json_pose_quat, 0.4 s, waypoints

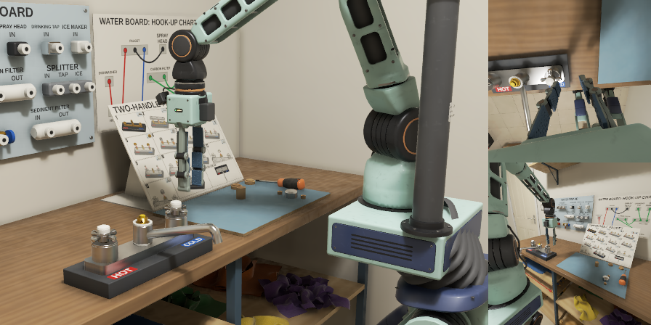R 417 184 150, 0 0 -100, 18 -98 0, 47. Base. Camera -403 1182 467, 55 -81 -21, -82 -57 1
{"arm": {"position": [0.417, 0.184, 0.150], "rotation": [0.001, -0.996, -0.091, 0.002], "gripper": 0.047}, "base": [0.000, 0.000, 0.000]}

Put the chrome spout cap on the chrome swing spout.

{"arm": {"position": [0.419, 0.033, 0.129], "rotation": [-0.002, -0.985, -0.171, 0.000]}}
